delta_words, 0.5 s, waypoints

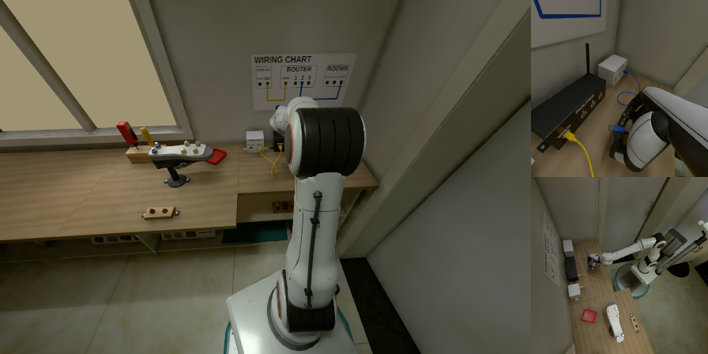R 148 555 743, -18 92 35, 97 11 21, 0, tips 25 51 154, 26 82 156, 9 64 88, -15 61 79, -31 60 72. Base. Camera 1424, 0 71 71, 100 0 0

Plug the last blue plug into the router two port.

R right 55 down 29 away 27 tipaway 7 cw 12 tipright 7 open 1t502518491i503483490m500499500r500500500l501500500 B500500500
